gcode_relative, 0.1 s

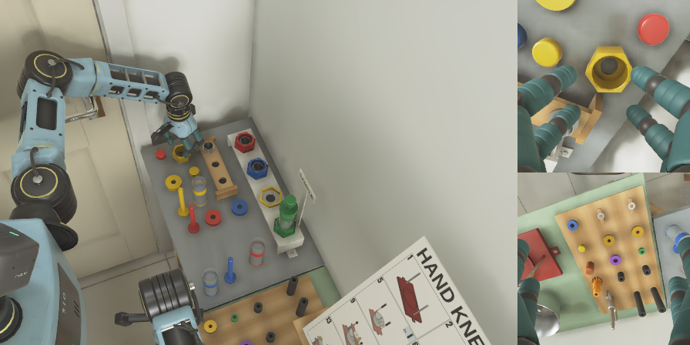R 284 29 282, 0 0 -100, 0 100 0, 112, tips 19 -66 131, 19 66 131, -19 66 131, -19 -66 131. L 289 599 65, 1 0 -100, -68 73 -1, 40, tips 19 28 131, 19 -28 131, -19 -28 131, -19 28 131. Base. Camera 359 -248 1308, 9 51 -85, 100 -8 5

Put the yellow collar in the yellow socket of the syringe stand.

T2 G91 G1 X-0.9 Y0.4 Z-3.0 A0.0 B0.0 C0.0 S41.1
